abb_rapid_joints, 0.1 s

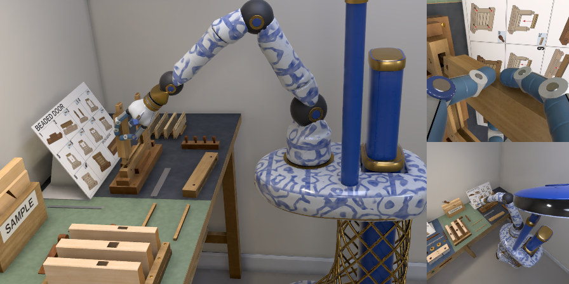R joints -26 21 -21 113 -4 0 44, 653 64 206, 74 0 -67, 58 -51 64, 31, tips 0 -11 147, 8 6 147, -43 21 147. Torso joints 563. Base. Camera 40 1560 908, 19 -88 -43, -98 -17 -8
MoveAbsJ [-26.1,21.0,-20.5,112.7,-3.6,0.3,44.0], vmax, fine, tool0;
g_MoveTo 30.6;
Set_thumb [0.0,-11.2,147.4];
Set_index [8.3,6.4,146.6];
Set_middle [-43.1,21.4,147.1];
Set_torso [562.5];
Set_base [0.0,0.0,0.0];

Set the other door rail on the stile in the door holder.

MoveAbsJ [-24.5,20.8,-18.8,112.5,-4.0,0.6,43.5], vmax, fine, tool0;
g_MoveTo 15.6;
Set_thumb [0.0,-8.3,146.1];
Set_index [2.0,9.8,144.7];
Set_middle [-28.3,14.3,145.0];
